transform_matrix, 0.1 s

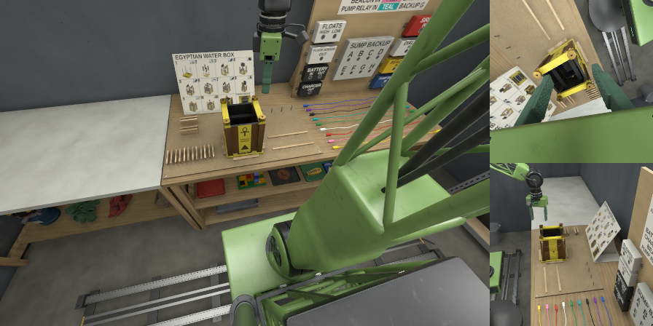R 486 -14 331, 0 0 -100, -94 34 0, 70. Camera 11 176 599, 57 -15 -81, -25 -97 0
matrix: -0.339 -0.941 -0.001 0.486 -0.941 0.339 -0.001 -0.014 0.001 0.001 -1.000 0.331; gripper: 0.070

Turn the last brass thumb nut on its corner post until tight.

done
